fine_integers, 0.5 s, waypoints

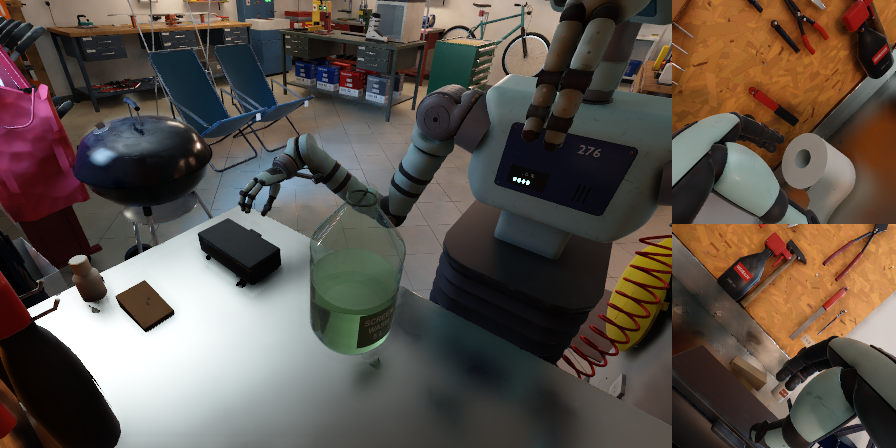R 346 -531 106, 57 0 -82, 82 -1 57, 44, tips 13 11 105, 18 68 105, 4 68 105. L 468 -4 470, 0 0 -100, -100 0 0, 81, tips 13 10 103, 18 -89 104, 3 -89 105. Camera 785 24 544, -67 -49 -56, -61 79 4
34586,-53074,10621,18840,18688,5823,4445,1268,1109,10475,1769,6812,10526,350,6817,10507,46763,-360,47035,22216,-22212,-38,8060,1268,1028,10332,1784,-8900,10427,340,-8949,10526

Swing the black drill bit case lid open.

34887,-53044,8725,18354,18254,6345,4430,1282,1080,10475,1762,6818,10451,353,6830,10505,46757,-336,47043,22215,-22212,-13,8060,1268,1028,10332,1784,-8900,10427,340,-8949,10526
